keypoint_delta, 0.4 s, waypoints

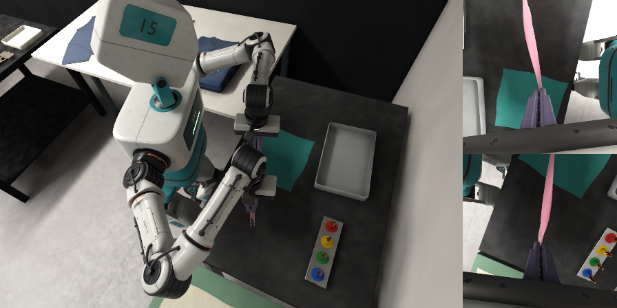R -7 784 328, 0 100 0, 99 0 -14, 3. L 21 786 527, -1 100 0, -99 -1 14, 3. Base. Camera 945, -7 83 55, 100 8 0

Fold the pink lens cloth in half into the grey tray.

R519500522497500502506500501 L525499523498500498507500497 B500500500
